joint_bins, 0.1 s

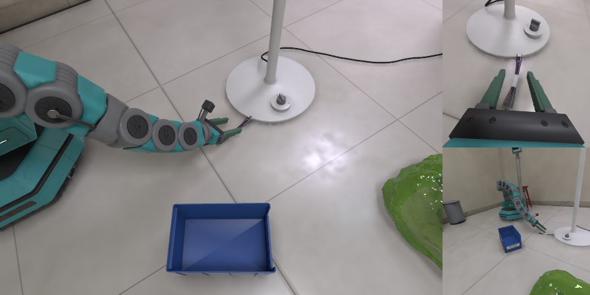R joints -10 26 -36 16 131 11 40, 297 666 50, -20 76 -62, 97 25 0, 48. Torso joints 15. Camera 706 447 716, -46 20 -86, 51 86 -8

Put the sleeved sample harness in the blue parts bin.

129 129 128 128 126 127 127 153 128
